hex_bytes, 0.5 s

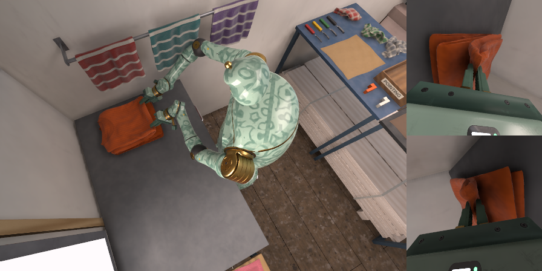R -374 1117 663, -78 57 -26, 54 82 18, 10. L -294 1117 507, -78 57 -26, -54 -82 -18, 7. Base. Camera 1996, 1 93 37, 100 -1 0

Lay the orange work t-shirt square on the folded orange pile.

8319817AD7C07C17CAF037D367E7AB86384F7CBF38800800800
